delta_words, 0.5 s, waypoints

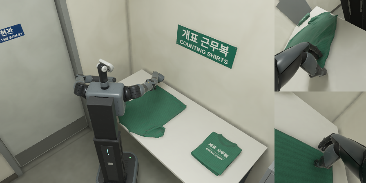R 119 1651 1966, -1 100 -1, -52 1 86, 45, tips 17 16 124, 26 77 125, 6 77 125, -15 77 121. L -262 1647 1780, 0 100 0, -76 0 65, 45, tips 17 -16 123, 26 -77 125, 6 -77 124, -15 -78 121. Base. Camera 1668, -2 65 76, 100 4 0

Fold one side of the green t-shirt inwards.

R right 2 down 2 near 2 tipaway 0 close 8t500504500i500495500m500497500r500493500 L right 3 down 3 near 2 close 6t500498500i500502500m500503500r500507500 B500500500
